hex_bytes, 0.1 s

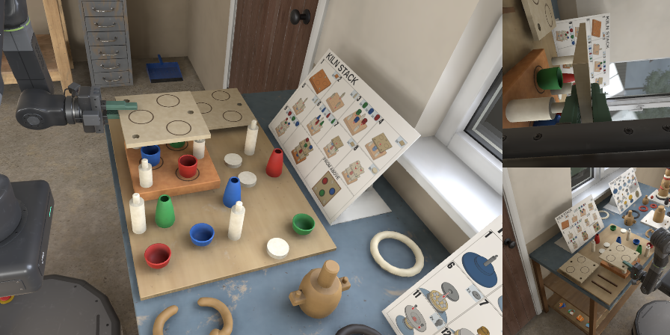R -230 580 831, 98 1 22, 1 -100 -1, 12. Base. Camera 724, 8 66 75, 99 -13 0

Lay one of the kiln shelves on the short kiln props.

76A7F783D800800800FFF800800800
